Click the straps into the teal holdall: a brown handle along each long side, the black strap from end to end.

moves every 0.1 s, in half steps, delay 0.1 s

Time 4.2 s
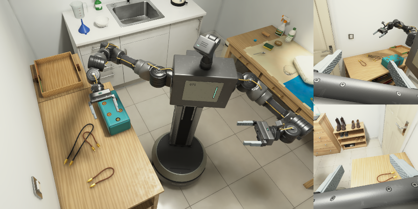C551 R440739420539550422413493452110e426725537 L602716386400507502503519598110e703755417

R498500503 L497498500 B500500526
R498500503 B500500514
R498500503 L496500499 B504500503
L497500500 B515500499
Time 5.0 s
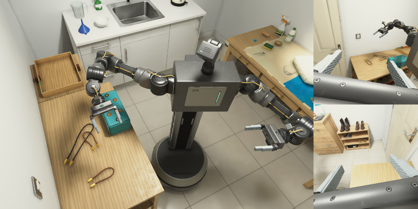C551 R446738395543550425416493447110e424725508 L609716371400507495497519598110e709755410

B555500500
B548500500
B538500499
B525500500
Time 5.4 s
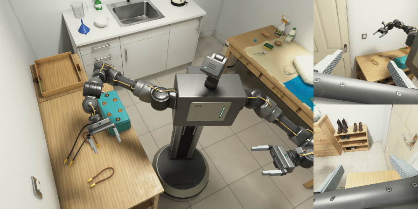C551 R447739374544550425416493446110e424725490 L610717350400507495497518598110e710755393

B511500499
B502500495
B499500485
B499500473
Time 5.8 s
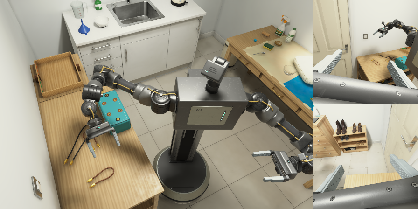C551 R446739372543550425415493447110e425725484 L609716346400507497498518598110e710755385

R497502500 L497500498 B500500463
R495502496 L495502494 B500500454
B500500446
R499498504 B500500438
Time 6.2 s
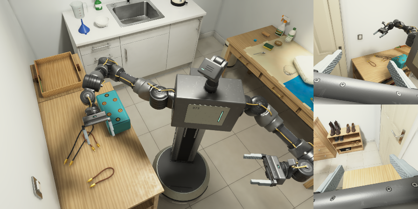C551 R436739388533550420409493458110e428725500 L594716342401507509510518598110e701755371

B500500433
B500500427
L497500500 B500500424
B500500423
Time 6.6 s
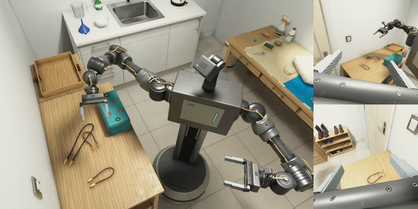C551 R424738420515550415403493478110e440725529 L569716341405507530530519593110e680755347

B500500423
R502500501 B500500423
L502498501 B500500426
B500500430
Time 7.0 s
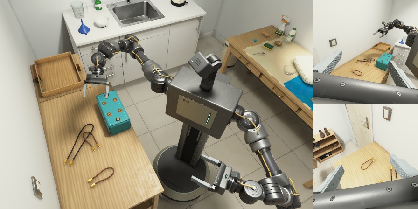C551 R419739456495550413400493502110e460725559 L541716345414507551551519584110e651755325

B500500435
B500500444
B500500451
L503500500 B500500461
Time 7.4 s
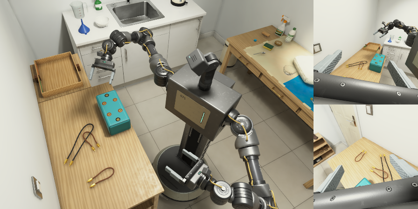C551 R421739488477550416403493522110e487725582 L518716354427507568568519571110e617755310

R500500497 B500500470
B500500481
L502500497 B500500492
R501498496
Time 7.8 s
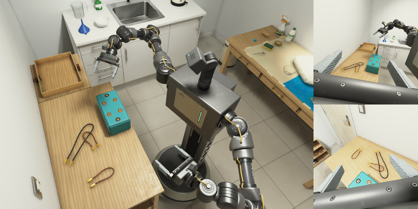C551 R423739497472550418404493528110e494725587 L512716358431507572572519567110e608755308

hold
hold
hold
hold
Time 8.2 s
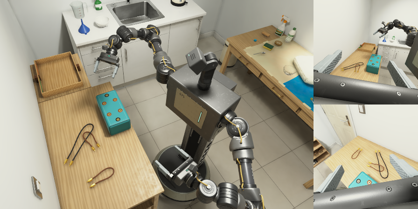C551 R424738497472550418404493528110e494725587 L512716357431507572572519567110e608755308

R497506493499502492460
R493512483500506483460
R487522473501512471460
R484534464501516461460
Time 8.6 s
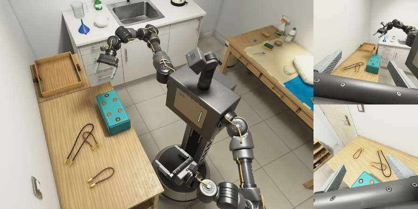C551 R423740494474552419405501531093e492725587 L512716358431507572572519567110e608755308

R478550452501518454460
R474562444503522448460
R473572438506526445473
R474580434506528445500
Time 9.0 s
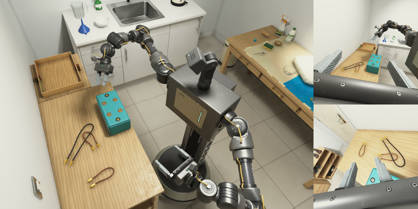C551 R418752484483561423417533545035e477723581 L512716358431507572572519567110e608755308

R472584433507530446500
R472588433509532447500
R472594433512532449500
R472598433512532452500
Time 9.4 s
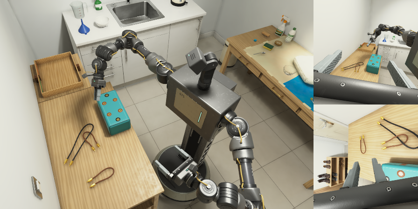C551 R411773467495572431453560565030e453726565 L512716358431507572572519567110e608755308

R474602434514534451500
R475600435515536452500
R477600436517538456500e437540410
R477600439519538457500e443540404
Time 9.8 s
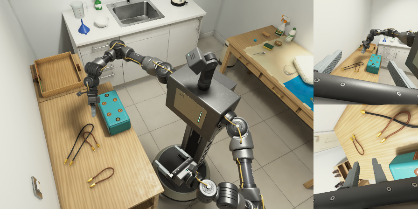C551 R406793455504578438490562578030e440732551 L512716358431507572572519567110e608755308

R478598442519538457500e452538403
R480598446521540458500
R481592451524540460500
R485590457525540462500
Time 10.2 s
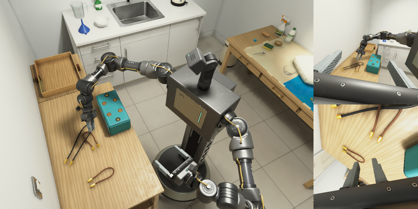C551 R401814442514584448532546583030e429741530 L512716357431507572572519567110e608755308

R485584462527542463500
R489576467527542466500
R492562477524536470500
R496550485522530476500
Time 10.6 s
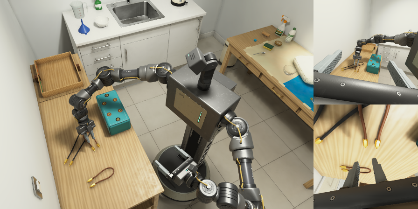C551 R399832434524588459565517574030e424750506 L512716357431507572572519567110e608755308

R497538490517524483500
R496528495513516489500
R498522499506508495500
R498518499
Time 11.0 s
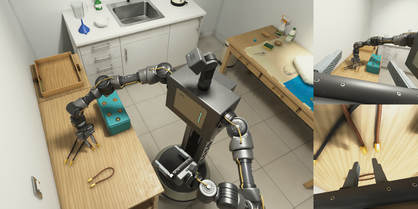C551 R398840432529589465577500564030e425754489 L512716357431507572572519567110e608755308

R500512500
hold
hold
hold
R500514500
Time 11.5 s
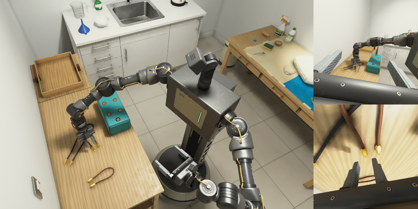C551 R398842432529589465577500564030e425755488 L512716358431507572572519567110e608755308

R500530500
R500540500
R500542500
R502534501
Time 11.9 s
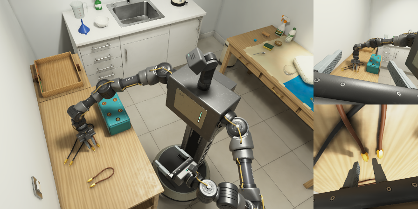C551 R398847432529589465577500564030e427758485 L512716358431507572572519567110e608755308

R500522500
R499512502
R500508500
hold
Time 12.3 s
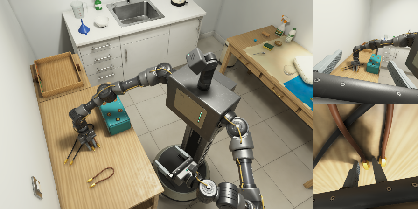C551 R398853433529589465577500564030e428761481 L512716357431507572572519567110e608755308

hold
R500502500500500500470
hold
hold
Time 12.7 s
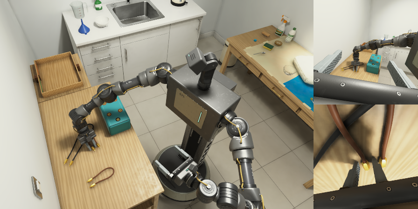C551 R398853433529589465577500564027e428761480 L512716358431507572572519567110e608755308

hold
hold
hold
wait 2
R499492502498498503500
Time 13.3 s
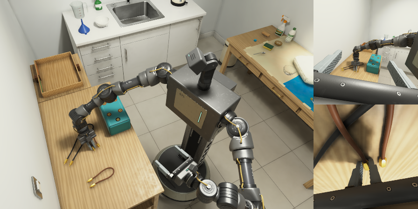C551 R398853433529589465577500564015e428761480 L512716358431507572572519567110e608755308

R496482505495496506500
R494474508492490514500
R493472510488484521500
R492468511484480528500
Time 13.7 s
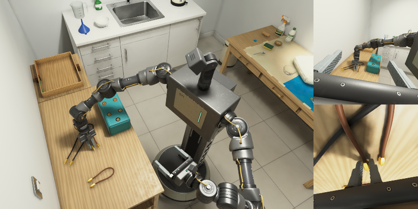C551 R397849434524590463573508568017e427760489 L512716357431507572572518567110e608755308

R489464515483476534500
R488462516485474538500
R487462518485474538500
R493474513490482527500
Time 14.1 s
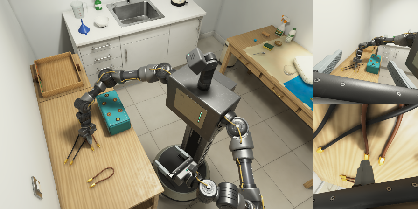C551 R395841437508589455554534577000e427757509 L512716358431507572572519567110e608755308

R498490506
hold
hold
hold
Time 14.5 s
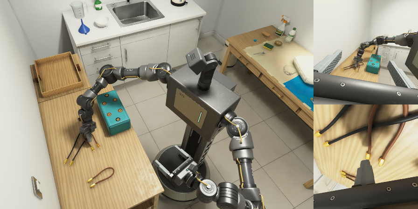C551 R394839438503588453547540579000e427755516 L512716358431507572572519567110e608755308

hold
R501494498504504495530
R504490495505508489500
R505488489509514484500
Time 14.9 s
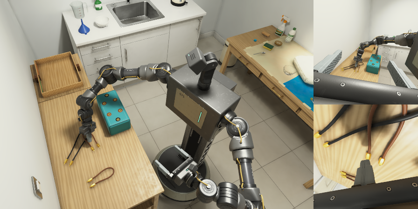C551 R394838438505589454549538578006e427755515 L512716358431507572572519567110e608755308

R507490487514518478500
R506492485515520476500
R506498485515520476500
R507506487515520479500
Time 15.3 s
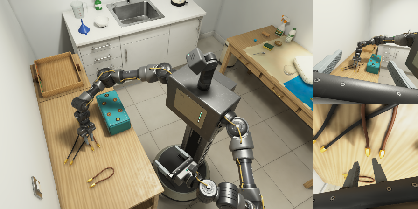C551 R395837435513591461565522573030e425754507 L512716357431507572572519567110e608755308

R505512489515520479500
R503514492515516483500
R504516495512512487500
R504516498509508491500
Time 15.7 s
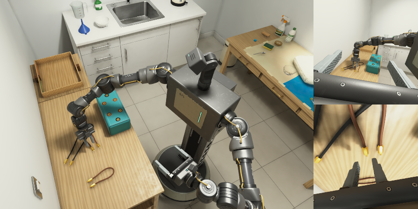C551 R396839433522593469575504565030e425754494 L512716357431507572572519567110e608755308

R501514498504504495500
R500508503501502498500
hold
hold
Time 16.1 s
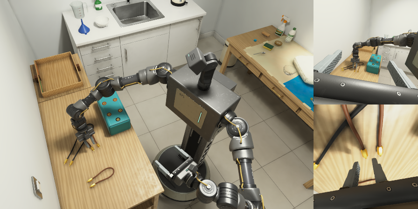C551 R397842433524593471578500563030e425755488 L512716357431507572572519567110e608755308

hold
R500516497
R500532497
R500542497
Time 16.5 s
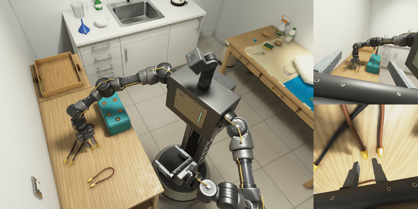C551 R397844432524593471578500563030e426756487 L512716358431507572572519567110e608755308

R498542499
R500534500
R500522500
R500512500
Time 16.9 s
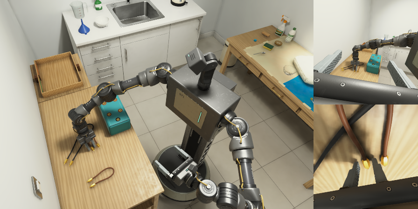C551 R397852432524593471578500563030e428760481 L512716357431507572572519567110e608755308

R500508500
hold
hold
R500502500500500500470
hold
